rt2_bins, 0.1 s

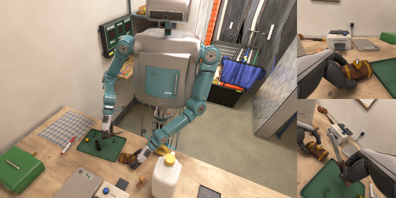R 378 -245 1031, 0 5 -100, 100 -3 0, 13, tips 16 32 125, 21 61 125, 4 59 125. L 441 -83 933, 2 -67 -74, -100 -3 0, 50, tips 15 -12 125, 20 -78 126, 5 -78 126. Base. Camera 910 142 1829, -74 -20 -64, -27 96 1

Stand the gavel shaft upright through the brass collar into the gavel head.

0 132 136 133 142 127 129 255 128 128 128 128 128 128 128 128 128 128 128 128 128 128 128 160 128 128 128 128 128 128 128 128 128 128 128 128
